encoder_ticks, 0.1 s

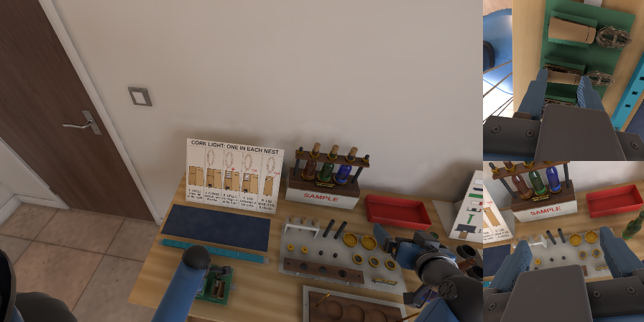R joints 31 -12 145 25 -83 -22, 452 -328 383, 82 0 -57, 0 -100 0, 94. L joints -8 -16 105 -6 -90 98, 332 204 63, 0 10 -99, 100 0 0, 43. Torso joints 822. Base. Camera 108 15 946, 67 12 -73, 18 -98 0
2396,1916,3695,2330,1104,1799,94,1959,1868,3246,1982,1021,3162,43,822,0,0,2048

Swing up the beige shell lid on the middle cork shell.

2396,1916,3694,2330,1104,1799,94,1961,1870,3228,1981,1036,3162,59,822,0,0,2048
